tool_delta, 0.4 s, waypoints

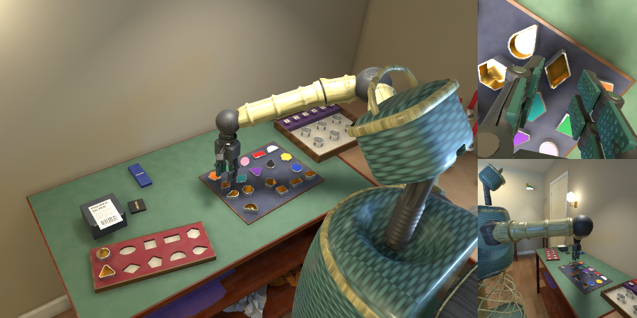R 2 1065 1180, 0 100 -1, -80 0 59, 39. Camera 1156, 3 65 76, 100 -4 0

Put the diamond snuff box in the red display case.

R500500552499500500500
